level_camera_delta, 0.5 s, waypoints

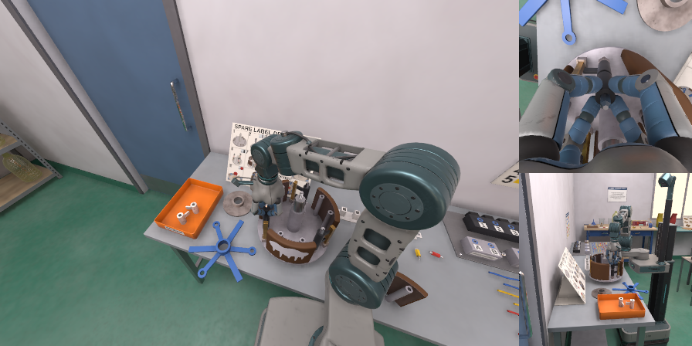R 25 561 380, 0 100 2, 75 -1 66, 19, tips 0 -19 157, 19 0 157, 0 20 158, -20 0 157. Base. Camera 740, 0 71 70, 100 0 0

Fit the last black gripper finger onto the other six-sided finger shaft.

R501507500500500500505t500496500i503500500m500503500r497500500 B500500500
